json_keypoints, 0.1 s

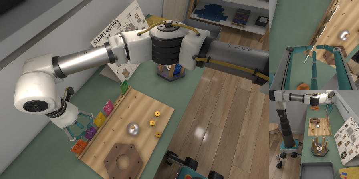R 616 51 142, -1 0 -100, -100 3 1, 16, tips 0 -14 200, 12 7 200, -12 7 200. Base. Camera 312 67 706, 33 -41 -85, -86 -51 -8
{"arm": {"points": [616.8, 51.7, 262.1, 633.6, 50.7, 142.0, 598.1, 51.6, 142.3], "thumb": [0.0, -14.1, 199.6], "index": [12.2, 7.0, 199.6], "middle": [-12.3, 7.4, 199.6]}, "base": [0.0, 0.0, 0.000]}

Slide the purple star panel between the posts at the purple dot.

{"arm": {"points": [616.6, 50.9, 260.2, 633.9, 50.4, 140.1, 598.6, 51.4, 140.2], "thumb": [0.0, -14.0, 199.6], "index": [11.8, 7.1, 199.6], "middle": [-12.2, 7.5, 199.5]}, "base": [0.0, 0.1, 0.000]}
